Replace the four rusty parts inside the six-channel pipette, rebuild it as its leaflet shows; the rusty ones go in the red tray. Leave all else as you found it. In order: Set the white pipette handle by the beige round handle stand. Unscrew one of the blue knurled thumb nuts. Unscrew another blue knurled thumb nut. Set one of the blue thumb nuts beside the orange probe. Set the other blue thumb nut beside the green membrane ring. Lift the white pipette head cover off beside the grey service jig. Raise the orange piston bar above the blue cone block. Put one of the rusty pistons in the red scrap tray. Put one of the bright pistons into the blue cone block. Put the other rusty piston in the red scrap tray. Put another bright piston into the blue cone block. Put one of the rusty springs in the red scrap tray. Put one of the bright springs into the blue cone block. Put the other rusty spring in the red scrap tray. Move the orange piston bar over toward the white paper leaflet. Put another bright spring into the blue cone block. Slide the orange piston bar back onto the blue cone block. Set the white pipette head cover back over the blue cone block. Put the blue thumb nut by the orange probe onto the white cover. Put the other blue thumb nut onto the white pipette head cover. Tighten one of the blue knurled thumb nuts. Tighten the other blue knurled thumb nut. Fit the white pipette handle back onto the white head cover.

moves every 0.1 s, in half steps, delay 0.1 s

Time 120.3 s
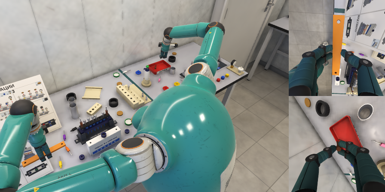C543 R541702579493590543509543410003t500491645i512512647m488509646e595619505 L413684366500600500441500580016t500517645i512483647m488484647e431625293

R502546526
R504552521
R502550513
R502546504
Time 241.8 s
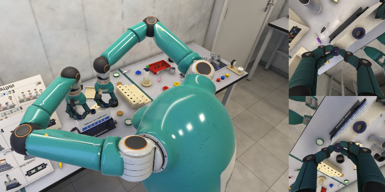C543 R462690439501600500405501531013t500485645i512515646m488517646e514607488 L434690420500600500595500469015t500515645i512483646m488484646e420635346

hold
hold
hold
Rt500507497i500495498m500494498 Lt500493498i500507498m500506498
R498498501498496501500t500501500i500499500m500499500 L501500502500496500500t500499500i500501500m500501500
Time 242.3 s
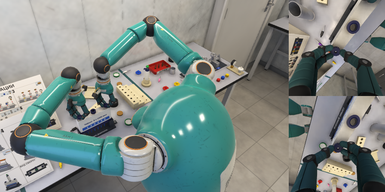C543 R462690439500600500408500540014t500485645i512515646m488517646e514607488 L435690420500600500592500460015t500516645i512483646m488484647e421635346

R498500501498482501500t500499500i500502500m500502500 L501500502500482500500t500501500i500499500m500499500
R500500500500464500500t500498500i500503500m500503500e500500500 L501500502500464500500t500502500i500497500m500497500
R500500500502434499500t500497500i500504500m500504500 L501500502500434500500t500503499i500497499m500497499
R499500503502408499500 L500500500500408500500i500497500
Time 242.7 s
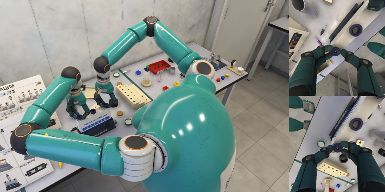C543 R462690439500600500401500513020t500482646i512518646m488520647e514608488 L435689420500600500599500487021t500518645i512480647m488480647e421635346

R500502504500398500500t500498499e502516508 L498502501500396500500i500499500
R500500504500396500500m500500499 L499500503501396502500t500502500m500499500
R500500500500394500500t500499500m500499500 L499500503501396502500
R500500500500394500500t500498500e500514504 L498500501501394502500t500502501
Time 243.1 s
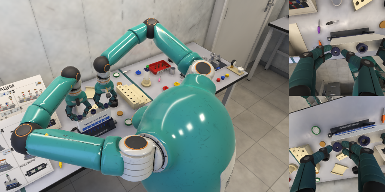C543 R462690440500600500421500439023t500480645i512520646m488521646e514612490 L435690420500600500579500561024t500521645i512479646m488479646e421635347

R498500501500394500500i500501500 L498500501500394500500
R498500501502394499500t500499500 L498500501500394500500
R498502501502394499500e497512504 L497502499500394500500
R498500501500394500500 L497500499501394502500
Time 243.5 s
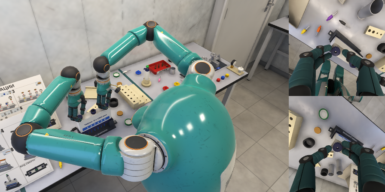C543 R461690440500600500499500400025t500478645i512521646m488520647e514615491 L434690420500600500501500600026t500522646i512479646m488479646e421635347

R498500501500396500500m500501500 L497498499501396502500
R499498498500394500500e500508500 L498498501501394502500
R499500498500394500500 L500500500500394500500
R499500498500394500500 L499500498500394500500
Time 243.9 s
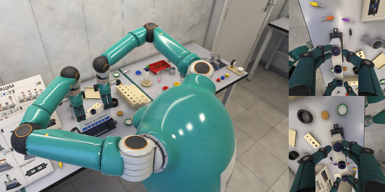C543 R461689440500600500571500430025t500478645i512521646m488521647e514617492 L434689420500600500429500570026t500522646i512479646m488479646e421635347

R499504498502396499500e496510502 L499504498500394500500
R497500499501396502500 L499500498501394502500
R499498498500394500500 L499498498501396502500
R501498497500394500500e500506500 L499498498500396500500
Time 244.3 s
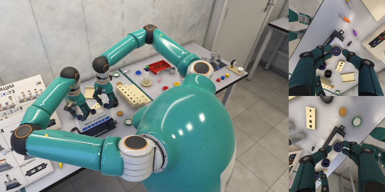C543 R461690439500600500600500502026t500478645i512521646m488521647e513620492 L434689420500600500400500498026t500522646i512479646m488479646e421635346

R501502497500394500500 L501500497500394500500
R501502497500402500500 L501502497500402500500
R500502500500438500500 L500502500500440500500
L500500500500478500500
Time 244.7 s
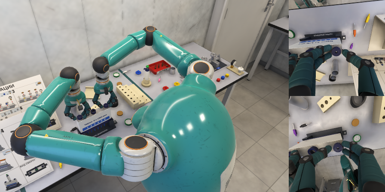C543 R461690439500600500584500555026t500478645i512521646m488521647e513622492 L434690420500600500416500446026t500522646i512479646m488479646e421635346

hold
hold
Rt500503500i500496500m500495500 Lt500495500i500504500m500503500
Rt500504500i500495500m500494500 L500500500500502500500i500505500m500504500
Rt500504500 Lt500495500i500505500m500504500
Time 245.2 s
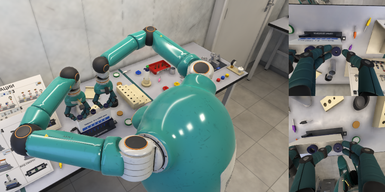C543 R461690439500600500583500555022t500480645i512519646m488520647e513622492 L434690420500600500417500444022t500520646i512481647m488481646e421635346

R500500500500504500500t500504500i500495500m500500499 L500500500500504500500t500499500i500505500m500504500
R500500500500512500500t500504500i500495500m500500499 L500500500500510500500i500505500m500501500
R500500500500522500500t500502500i500498500m500496499e499490498 L500500500500522500500t500495498i500502499m500502499
R500500500500550500500t500506498i500495498m500491498 L499500503500550500500t500489496i500506497m500506498
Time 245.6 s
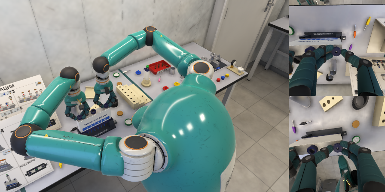C543 R461690439500600500587500550017t500483646i512515647m488519647e513621492 L434690420500600500414500450018t500519646i512484647m488483647e421635346

R498500501500576500500t500506497 L499500503500576500500t500483493i500510495m500510496
R498500501500586500500t500508497i500495498m500492498 L499498503500586500500t500483493i500512495m500511496
R498498501500582500500t500509496i500493497m500491497e501490497 L501498502500582500500m500511496
R500498500500552500500t500510496i500492497m500490497 L501498502500552500500
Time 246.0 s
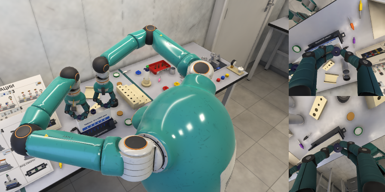C543 R461690440500600500600500490014t500484645i512515647m488517647e513619492 L433690420500600500400500510015t500517645i512485646m488484646e421635346

Rt500511495i500491496m500489496
Rt500513495i500490496m500488496
Rt500511495i500491496m500489496 L502500499500500500500
R497498499500506500500t500509496i500493497m500491497 L502498499500506500500
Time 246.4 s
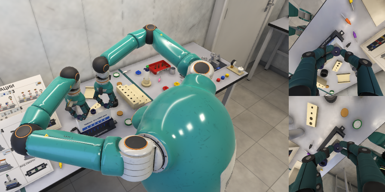C543 R461690440500600500598500482014t500484645i512514646m488516647e514619492 L433690420500600500402500518015t500517645i512485646m488484646e421635346

R498498501501534502500t500510496i500492497m500490497 L501498502499536498500
R500498500501564502500t500512495i500490496m500489496 L501498502499564498500
R500498500500572500500t500513494i500489495m500487495e502490499 L504498503500570500500
R500498500498566501500 L503498501500566500500
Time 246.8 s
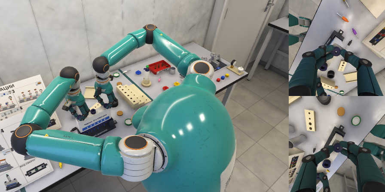C543 R461690440500600500588500452014t500485645i512515646m488516647e514618492 L434690420500600500412500547015t500517645i512485646m488484646e421635346

R500498500498562501500 L501500502500562500500
R500500500500556500500i500489496m500488496 L501500502499556498500
R498500501500534500500 L503498501499534498500
R498498501500512500500 L503498501500512500500
